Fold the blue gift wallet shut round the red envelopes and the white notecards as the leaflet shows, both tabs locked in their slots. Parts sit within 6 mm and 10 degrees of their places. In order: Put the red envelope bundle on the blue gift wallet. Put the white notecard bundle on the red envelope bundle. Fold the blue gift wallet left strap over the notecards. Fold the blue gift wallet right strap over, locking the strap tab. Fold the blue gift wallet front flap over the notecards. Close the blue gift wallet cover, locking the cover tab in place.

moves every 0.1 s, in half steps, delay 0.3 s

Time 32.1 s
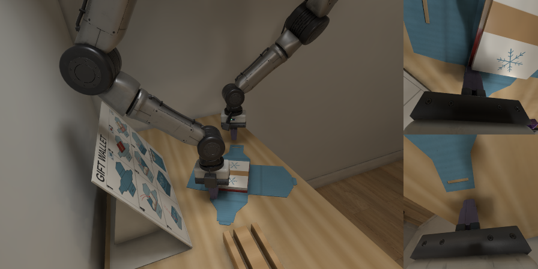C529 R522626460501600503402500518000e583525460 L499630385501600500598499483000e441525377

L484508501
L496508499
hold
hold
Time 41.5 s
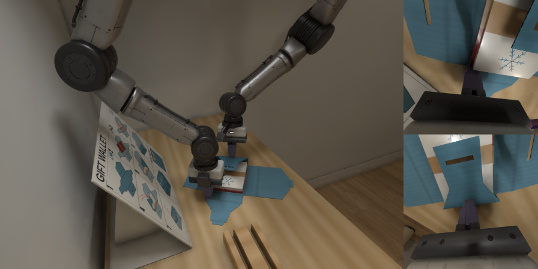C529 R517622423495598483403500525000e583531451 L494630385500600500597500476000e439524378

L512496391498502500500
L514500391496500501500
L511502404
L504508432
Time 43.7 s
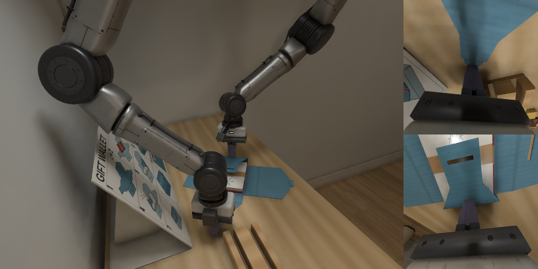C529 R516622423495598483403500525000e583531451 L498630352499600497597500474000e441525361

L502474508
L502464512504500499500
L503456516
L504456520
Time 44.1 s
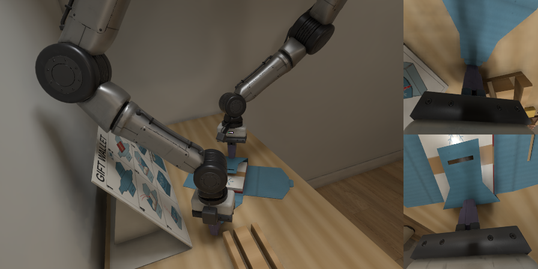C529 R516622423495598482403500525000e583531451 L498628353499600497597500474000e440524360

L504460520496500501500
L504474518484500503500
L502486512475500507500
L501498506471500508500
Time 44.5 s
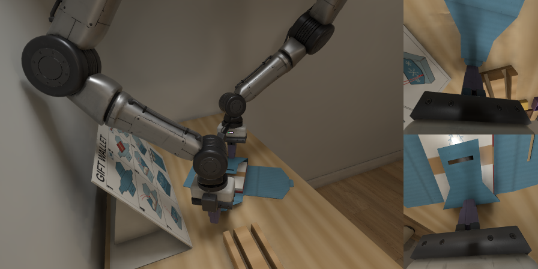C529 R516622423495598482403500525000e583531451 L499619355500600498597500475000e436521360

L500508500473500508500
L496526493480500504500
L498540488490500502500
L495542487
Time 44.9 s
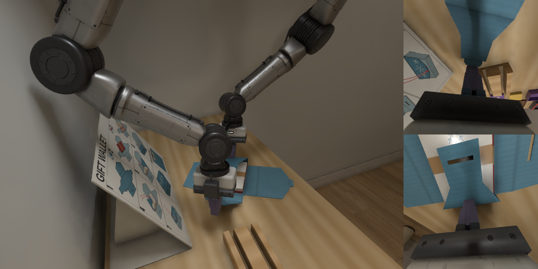C529 R516622423495598483403500525000e583531451 L499617357495598482597500475000e436521366

L498536490
L500528498
L501518506
L502510512
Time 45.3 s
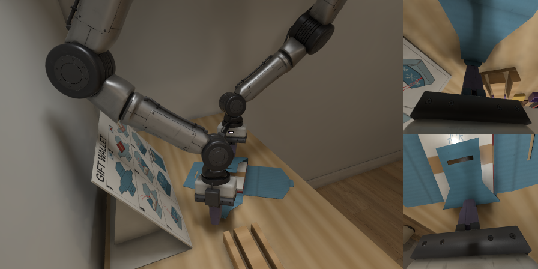C529 R516622423496598483403500525000e583531451 L498624355494597475597500475000e440525368

L501506514
L502506512
hold
L500502498504500499500
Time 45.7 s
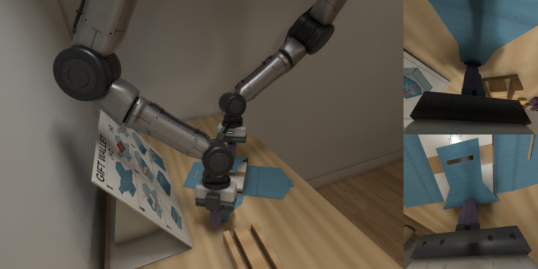C529 R516622423496598483403500525000e583531451 L499627356494597475597500475000e442527369

L498500492512500498500
L497502484519500494500
L496504480525500493500
L494504483523500495500
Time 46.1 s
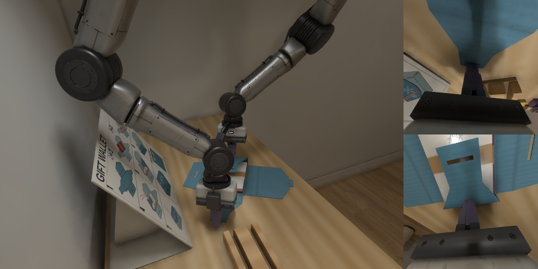C529 R516622423496598483403500525000e583531451 L499628357494597477597500475000e443527370

L497504486518500496500
hold
hold
hold
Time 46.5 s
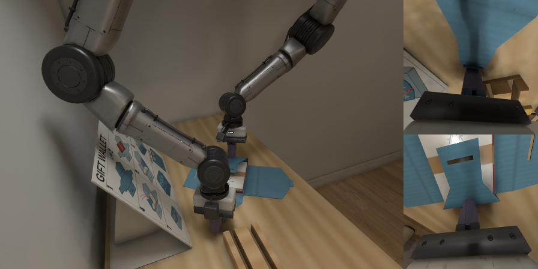C529 R516622423495598483403500525000e583531451 L498629354498600493597500475000e441525363

hold
hold
hold
R502512502 L501498504502500500500
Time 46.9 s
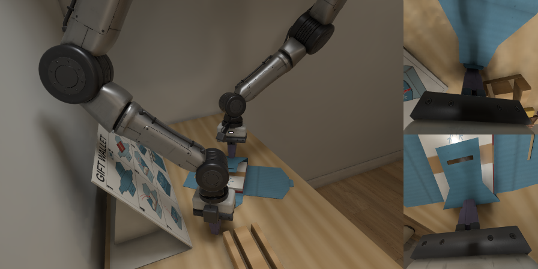C529 R516622423496598483403500525000e583531451 L498629353498600495597500475000e441525361

L502496508504500499500
R503512504 L502490512506500499500
L503482516507500496500
L504466520511500496500
L506456527516500497500
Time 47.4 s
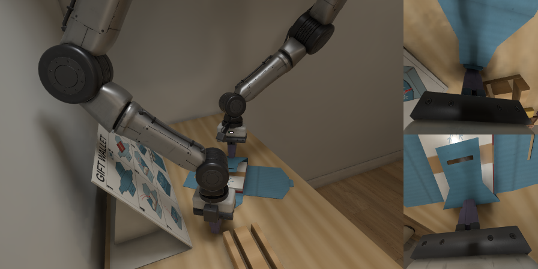C529 R516622423495598483403500525000e583531451 L498629354499600496597500475000e441525361

L510454541518500496500
L513460552517500494500
L517476562517500494500
L515494562518500496500
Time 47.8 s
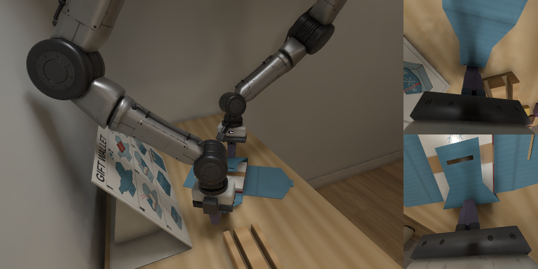C529 R516622423495598483403500525000e583531451 L499622357501600503597500474000e438522359

L517512560520500496500
L515524552519500494500
L511546532515500495500
L501548506
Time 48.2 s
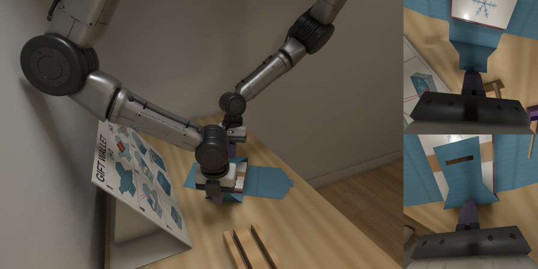C529 R516622424495598483403500525000e583531451 L502617369504599515597500474000e436521361

L496544489496500501500
L495532485487500505500
L497522486477500507500
L498514488469500508500
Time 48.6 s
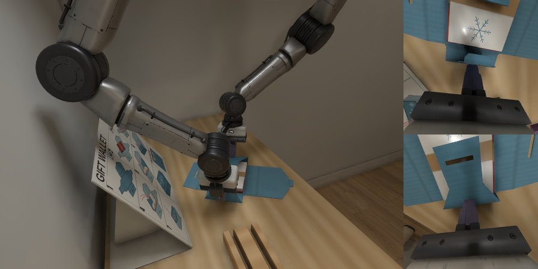C529 R516622424495598483403500525000e583531451 L504624376507597525597500474000e440524361

L499506494471500506500
L499504496478500504500
L500502502
L504500507
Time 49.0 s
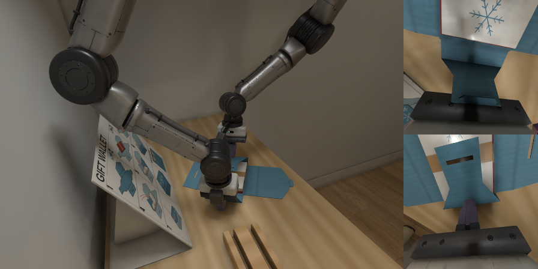C529 R516622424495598483403500525000e583531451 L503629373503599511597500475000e443527366

L502500510
L502500510500500500500
L502498508502500500500
R502512502 L502494510504500499500
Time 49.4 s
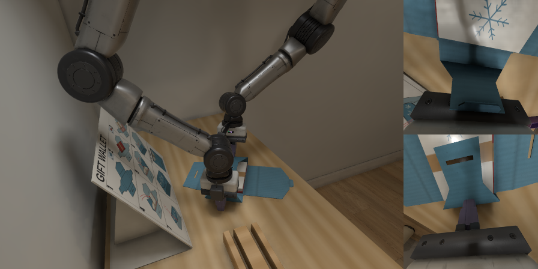C529 R516622424495598483403500525000e583531451 L503630373501600502597500475000e443527370

L502488510508500498500
L505484513510500498500
L506478519
L508474527
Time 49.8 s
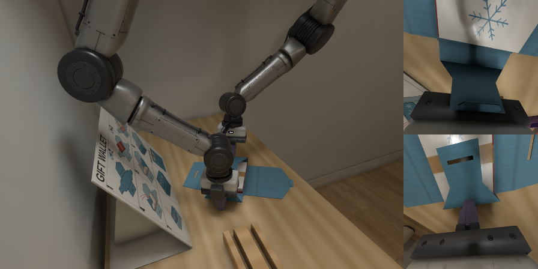C529 R516622423495598483403500525000e583531451 L503629373501600502597500475000e443527370

L509476535504500499500
L510484537
L508490527
L504496520
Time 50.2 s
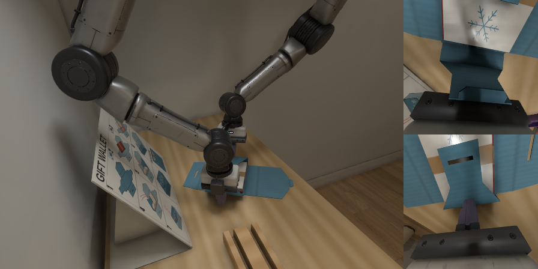C529 R516622423495598483403500525000e583531451 L504625376501600506597500475000e441526370

L500498500504500499500
L494500483509500496500
L492500471511500496500
L492500473514500497500
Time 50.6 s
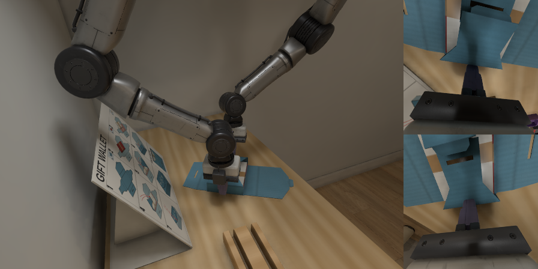C529 R516622424495598483403500525000e583531451 L505623382502600507597500475000e441526372

L500490492520500496500
L501480506523500493500
L502484508515500495500
hold
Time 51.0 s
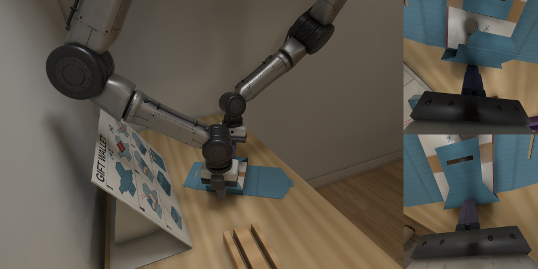C529 R516622424495598483403500525000e583531451 L504623378504599514597500475000e440525367

L502500500502500500500
hold
hold
hold
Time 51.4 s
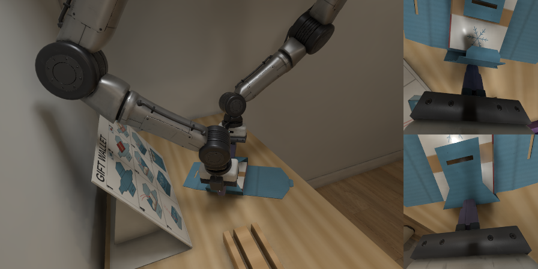C529 R516622424495598483403500525000e583531451 L505620379507597525597500475000e439523363

hold
hold
L500500498
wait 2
R502512498507500496500 L500502500502500500500
R502510498515500495500 L501506506504500499500
R501510496520500496500 L502510512510500498500
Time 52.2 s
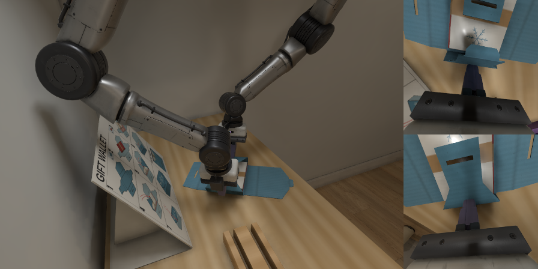C529 R516622424495598483403500525000e583531451 L505620379507597525597500475000e439523363

R502510498520500496500 L505512515512500498500
R502508498514500497500 L505510515506500499500
R502506498 L505506515498500500500
L503502516492500502500e502504528
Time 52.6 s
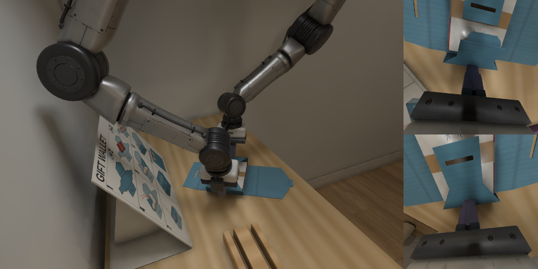C529 R516622423498600491403500525000e581531450 L505621380508596528597500475000e439524363

L502502512488500502500
R502506502
hold
L500504498498500500500
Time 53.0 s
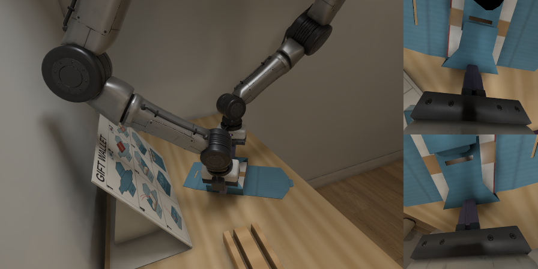C529 R516622423499600496403500525000e580531449 L506622383508595529597500475000e440525365

L500504498
hold
hold
L500504500496500501500
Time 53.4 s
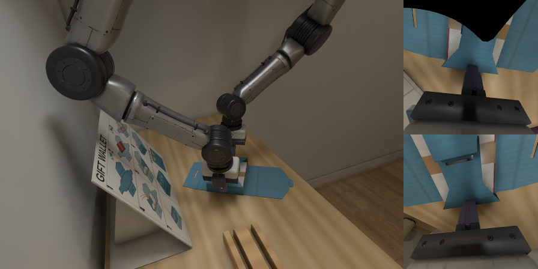C529 R516622423499600496403500525000e580531449 L506622384507596526597500475000e440525367

L500504500493500504500
L500506500489500504500
L500506500484500503500
L500506500482500504500
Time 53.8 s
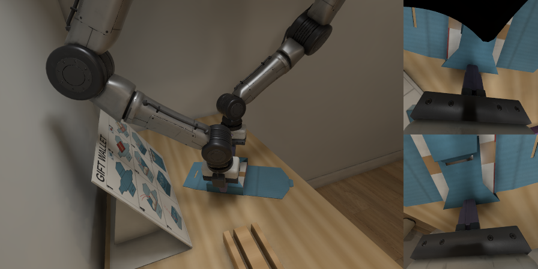C529 R516622423499600496403500525000e580531449 L506622384507597525597500475000e440525368

L500506502481500506500
L500506502481500506500
R502506502498500500500 L500506502481500506500
R502508502486500503500 L500508500482500504500
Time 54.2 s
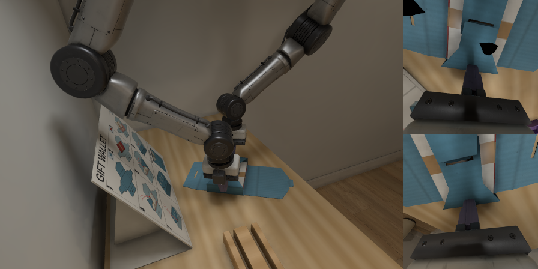C529 R516622423499600496403500525000e580531449 L506622384504599516597500475000e440525371

R502508502475500505500 L500508498486500503500
R502506502478500504500 L500508498490500502500
hold
L499510496496500501500
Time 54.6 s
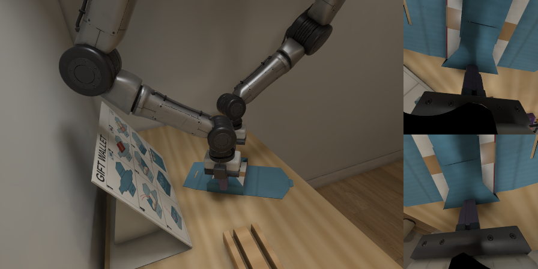C529 R516622423498600493403500525000e581531449 L506622385501600504597500475000e441526376

L499508496496500503500
L499506496
L499500496
L499496496
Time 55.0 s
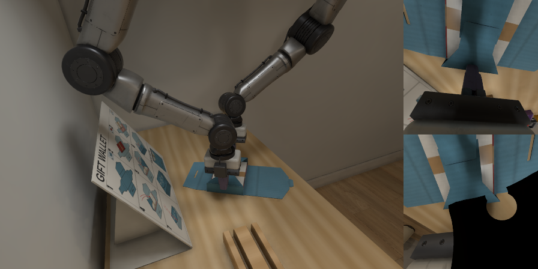C529 R516622423496598483403500525000e583531450 L506622385500600500597500475000e442526378

L499494496
L500494500
hold
hold
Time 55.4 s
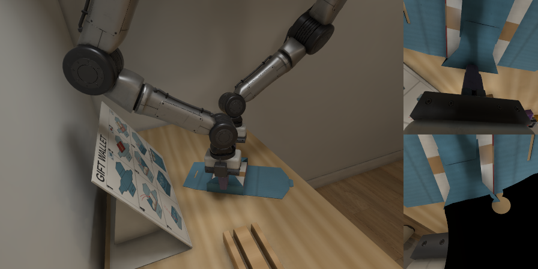C529 R516622423496598483403500525000e583531450 L506621385499600499597500475000e442526378

hold
R502496500e500496508 L498494500500498500500
R505486497500502500500e505494515 L495486505500494500500
R511476492502514500500 L481482524500476500500
R519472484504530499500 L467484548502454500500
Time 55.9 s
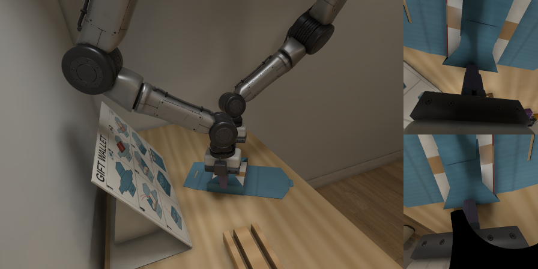C529 R516622423496598483403500525000e583531450 L506620385499600498597500475000e441526378

R524482479505556497500 L451492567502432500500
R526492478505574495500 L443498577502418500500
R526500478507586494500 L436502585502412502500
R527502480507588492500 L434502587502412502500
